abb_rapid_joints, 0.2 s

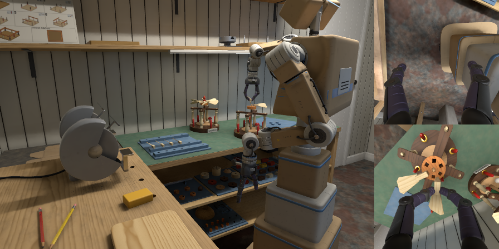R joints 114 29 -120 83 -74 18 111, 465 -300 1023, 6 -3 -100, 85 53 4, 6, tips 0 -10 145, 0 12 146. L joints -34 -8 0 115 32 -78 54, 130 290 705, 0 0 -100, 0 -100 0, 126, tips 0 75 146, 0 -74 147. Torso joints 557. Base. Camera -361 1183 1263, 67 -70 -24, -73 -69 -1
T_ROB_R: MoveAbsJ [113.9,28.7,-119.8,83.4,-73.6,18.2,111.0], vmax, fine, tool0;
T_ROB_R: g_MoveTo 5.5;
T_ROB_R: Set_thumb [0.0,-10.5,145.1];
T_ROB_R: Set_index [0.0,11.6,146.1];
T_ROB_L: MoveAbsJ [-33.8,-7.6,0.2,114.7,32.0,-78.2,54.1], vmax, fine, tool0;
T_ROB_L: g_MoveTo 126.1;
T_ROB_L: Set_thumb [0.0,74.6,146.0];
T_ROB_L: Set_index [0.0,-74.1,146.5];
Set_torso [557.2];
Set_base [0.0,0.0,0.0];

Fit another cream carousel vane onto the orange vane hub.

T_ROB_R: MoveAbsJ [113.6,30.7,-119.3,86.2,-73.4,16.6,112.9], vmax, fine, tool0;
T_ROB_R: g_MoveTo 0.0;
T_ROB_R: Set_thumb [0.0,8.1,135.1];
T_ROB_R: Set_index [0.0,-18.6,128.8];
T_ROB_L: MoveAbsJ [-33.8,-7.5,0.1,114.6,32.0,-78.2,54.1], vmax, fine, tool0;
